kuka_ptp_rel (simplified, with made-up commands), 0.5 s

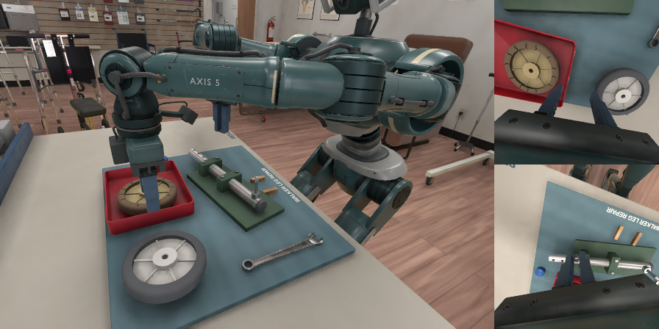R joints 103 26 -90 106 -77 93 -131, 400 -57 133, 0 0 -100, -51 86 0, 12. L joints 99 13 -100 47 102 -90 33, 615 132 102, 0 0 -100, 0 100 0, 52. Torso joints 266. Base. Camera 649 541 382, -42 -76 -48, -89 46 5

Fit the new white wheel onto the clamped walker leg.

R: GRIP(0.0)
L: PTP_REL {A1 -0.20, A2 9.95, A3 0.19, A4 0.67, A5 -1.60, A6 -0.60, A7 -9.15}
